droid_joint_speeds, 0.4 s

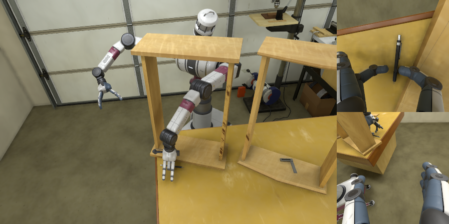R joints 123 48 22 69 16 -59 -13, 635 -342 180, 30 78 -55, 92 -40 -6, 126, tips 0 -75 145, 23 74 147, 0 74 147, -23 74 147. L joints 104 0 -2 41 3 -59 29, 698 247 25, 1 0 -100, -86 -51 -1, 20, tips 0 21 128, 23 -100 132, 0 -16 129, -23 -101 130. Torso joints 240. Camera 1290 853 1137, -54 -54 -64, -66 75 -7

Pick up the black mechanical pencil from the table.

[0.00, 0.00, 0.00, 0.00, 0.00, 0.00, 0.00, 0.00, 0.000, 0.000, 0.000, 0.000, 0.000, 0.000, 0.000, 0.000, 0.000, 0.000, 0.000, 0.000, -0.04, 0.01, 0.00, -0.07, 0.00, -0.05, 0.00, 0.84, 0.000, 0.000, 0.004, 0.000, -0.006, -0.006, 0.000, -0.010, 0.005, 0.000, -0.006, -0.006, 0.000]
